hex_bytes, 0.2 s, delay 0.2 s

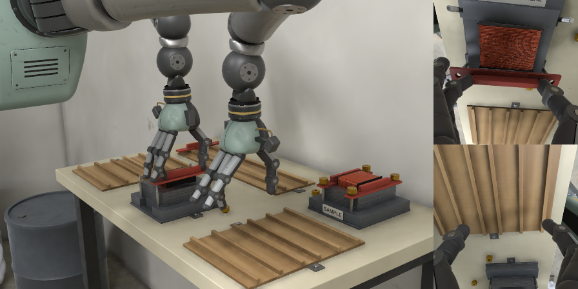R 45 369 985, 1 100 1, -83 1 -56, 97, tips 0 -58 145, 23 103 129, 0 56 147, -23 101 131. L -87 374 1175, 3 100 -4, 82 0 57, 83, tips 0 51 145, 23 -78 145, 0 -49 147, -23 -86 142. Base. Camera 470, -1 27 96, 100 3 0

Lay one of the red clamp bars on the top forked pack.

8018047FF80080080039580080080080080080080080080080080080080080080080080080076C800800800800800800800800800800800800800800800
